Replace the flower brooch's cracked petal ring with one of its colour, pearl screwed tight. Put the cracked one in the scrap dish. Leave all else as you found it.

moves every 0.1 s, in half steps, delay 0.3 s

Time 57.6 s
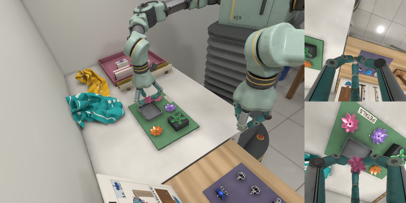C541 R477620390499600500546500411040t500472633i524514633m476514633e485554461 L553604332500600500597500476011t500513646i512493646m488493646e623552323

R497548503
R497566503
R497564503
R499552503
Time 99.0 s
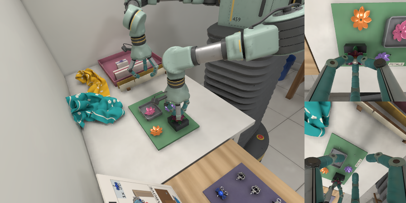C541 R476605419500600500588500548057t500464638i532518638m469519638e479536489 L507625368500600500421500561011t500514646i512493646m488494647e573546351

L503498501500644500500
L504498500500644500500i491507494
L504498500500644500500
L504498500500644500500
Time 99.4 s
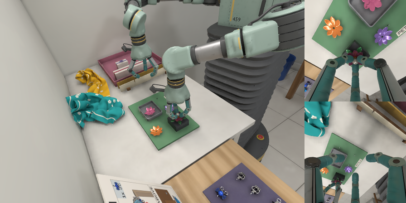C541 R476605419500600500588500548057t500464638i532518638m469519638e479536489 L507625368500600500491500600011t500514646i512493646m488494647e573544352

L504498500500636500500
L503498501500598500500
L503498501500554500500
hold
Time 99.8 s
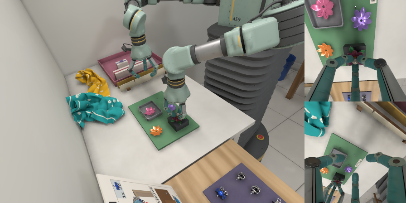C541 R476605419500600500588500548057t500464638i532518638m469519638e479536489 L507625368499600500566501575011t500514646i512493646m489494647e572542352

Lt500494497i494505497m507504497
L504498500500502500500
hold
Lm508504496
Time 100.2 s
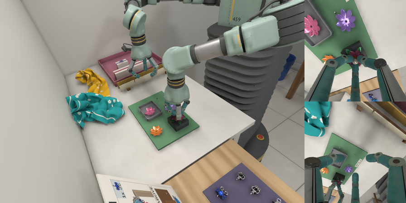C541 R476605419500600500588500548057t500464638i532518638m469519638e479536489 L507625368499600500587501550011t500514646i512493646m489494647e572542352

hold
L504498500500498500500t500497499i497503498m504502498
L504498500500494500500t500501500i499500500m500501500
L504498500500470500500t500502500i501499500m498499500
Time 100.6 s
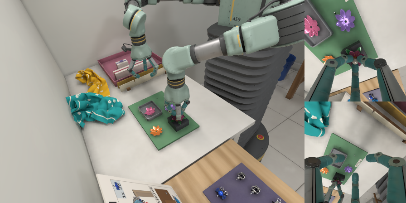C541 R476605419500600500588500548057t500464638i532518638m469519638e479536489 L507625368500600500587500549011t500514646i512493646m488493647e572542352

L503498501500430500500t500503500i502499500m497499500e498518501
L503498501500394500500t500503500i503498500m497498500
L502496499500374500500
L504496498500366500500i502499500m497498500
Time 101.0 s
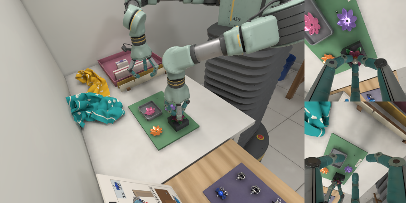C541 R476605419500600500588500548057t500464638i532518638m469519638e479536489 L507625368500600500582500557015t500516646i513492647m487493647e572542352

L504496500501364502500
L504496500501362502500t500501500m499499500
L503496501500362500500
L503496501500362500500
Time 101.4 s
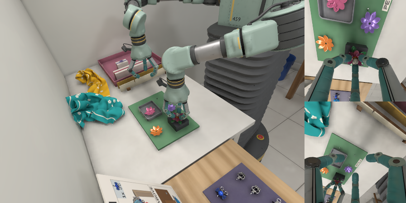C541 R476605419500600500588500548057t500464638i532518638m469519638e479536489 L507625368500600500527500596021t500518646i516491647m484491647e572544352

L503498501500362500500
L504498500500362500500
L504498500500362500500
L503496501500362500500
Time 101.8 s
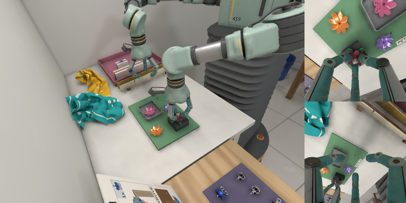C541 R476605419500600500588500548057t500464638i532518638m469519638e479536489 L507625368500600500451500587022t500519646i516491647m483490647e573545351

L503496501500362500500
L503496501498362501500
L504498500498362501500
L504498500500362500500
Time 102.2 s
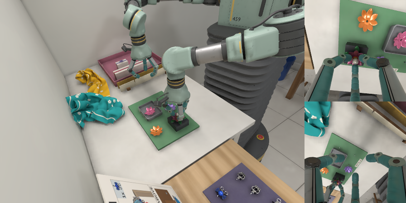C541 R476605419500600500588500548057t500464638i532518638m469519638e479536489 L507625368500600500404500528022t500519646i516491647m483490647e573547351

L504498500500362500500e501530502
L504498498500362500500
L502496499500362500500
L503498501500362500500
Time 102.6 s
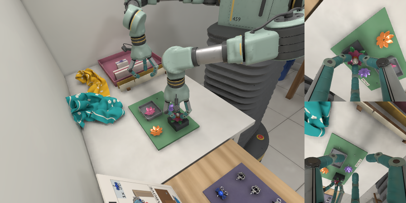C541 R476605419500600500588500548057t500464638i532518638m469519638e479536489 L507625368500600500412500452022t500519646i516491647m483490647e574549350

L503498501500362500500
L503496501500362500500
L504496500498362501500
L504498500500362500500
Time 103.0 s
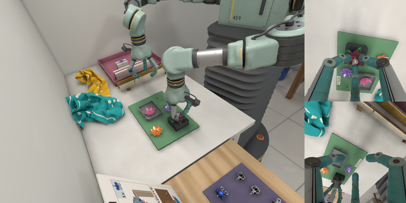C541 R476605419500600500588500548057t500464638i532518638m469519638e479535489 L507625368500600500472500404022t500519646i516491647m483490647e574553350

L503498501501364502500
L503498501501362502500
L503498501500362500500
L504496500500386500500
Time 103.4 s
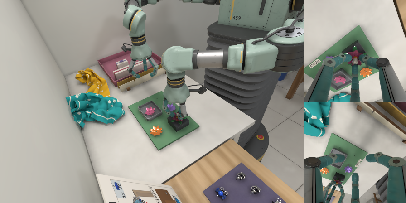C541 R476605419500600500588500548057t500464638i532518638m469519638e479535489 L507625368500600500547500412022t500519646i516491647m483490647e575557350

L504498500500428500500
hold
hold
hold
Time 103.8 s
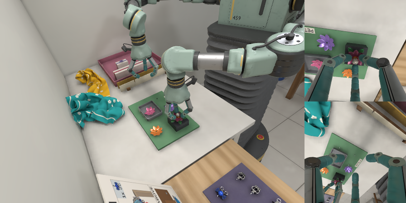C541 R476605419500600500588500548057t500464638i532518638m469519638e479535489 L507625368500600500594500465022t500519646i516491647m483490647e575561350

L503496501
Lt500496500i496502500m505503499
L503496501500502500500t500495500
L503496501500510500500i496503500m505503500
L503498501500530500500t500495500i495503500m504503500
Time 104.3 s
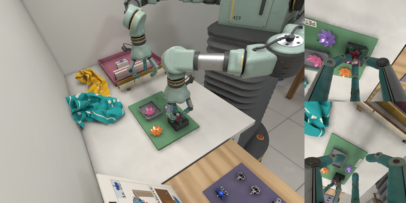C541 R476605419500600500588500548057t500464638i532518638m469519638e479535489 L507625368500600500596500473022t500519646i516491647m483490647e576561350

L504498500500556500500t500499500i499501500m501501500
L504498500500588500500t500496498i495503497m505503497
L504498498500614500500t500493496i491505494m509505494
L502498499500632500500t500491495i489507493m512506493
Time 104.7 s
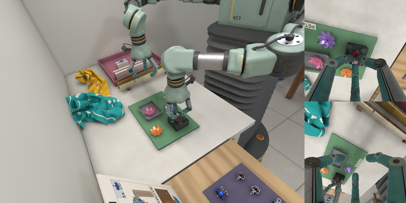C541 R476605419500600500588500548057t500464638i532518638m469519638e479535489 L507624368500600500593500464013t500514647i512493647m487493647e575561350

L502498499500638500500t500492496i490506494
L503496501500642500500
L504496500500642500500
L504496500500642500500
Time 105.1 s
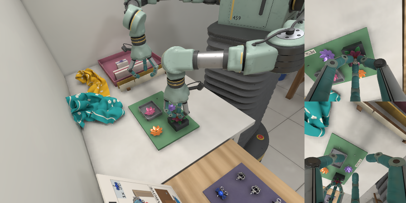C541 R476605419500600500588500548057t500464638i532518638m469519638e479535489 L507625368500600500554500416011t500513646i511493646m488493646e575558350

L504498500500642500500
L504498500500642500500
L503498501500642500500
L503496501500642500500
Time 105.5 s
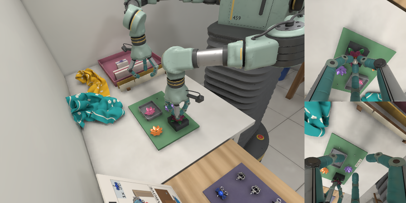C541 R476605419500600500588500548057t500464638i532518638m469519638e479535489 L507625368500600500477500403011t500513646i511493646m488493646e574553350

L504496500500642500500
L504496500500642500500
L504498500500642500500
L504498500500642500500
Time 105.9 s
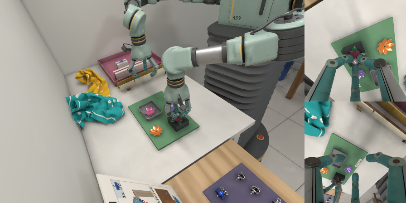C541 R476605419500600500588500548057t500464638i532518638m469519638e479535489 L507625368500600500414500449011t500513646i511493646m488493646e574550351

L504498500500644500500
L504498500500644500500
L504498500500642500500
L503498501500642500500
